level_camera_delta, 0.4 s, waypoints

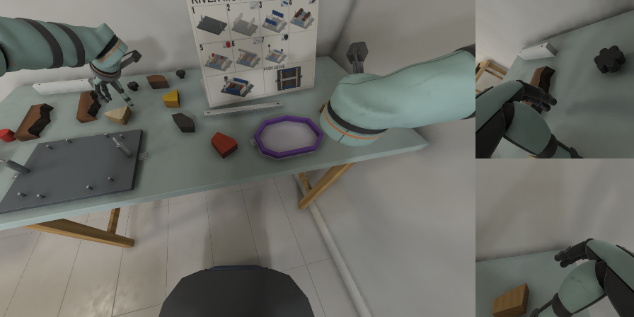R 275 223 302, 13 57 81, 99 0 -15, 81, tips 13 -10 103, 18 89 104, 3 90 105. L -401 339 471, 0 100 0, 96 0 -28, 77, tips 13 5 105, 18 -84 106, 3 -84 105. Base. Camera 366, 0 82 57, 100 -1 0

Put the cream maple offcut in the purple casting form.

R500500500t500500500i500500500m500500500 L505475478500492500499t500499500i500500500m500500500
